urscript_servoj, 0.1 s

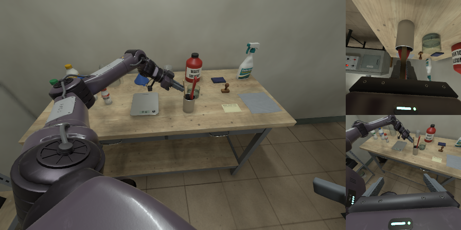R joints 82 72 -31 139 -66 34 -71, 347 -80 399, 25 76 -60, 95 -30 1, 110. L joints 62 70 -56 67 -56 31 46, 630 422 164, 57 -58 -58, 71 70 -1, 15. Torso joints 781. Camera 117 53 595, 54 45 -71, 64 -77 0
servoj([1.4235, 1.2501, -0.5342, 2.4211, -1.1567, 0.5864, -1.2390]) # right
rq_move(0) # right
servoj([1.0785, 1.2173, -0.9775, 1.1656, -0.9814, 0.5337, 0.8045]) # left
rq_move(221) # left
set_torso([0.781])

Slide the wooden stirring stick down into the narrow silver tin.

servoj([1.0790, 1.2171, -0.9779, 1.1654, -0.9822, 0.5333, 0.8043]) # left
rq_move(139) # left
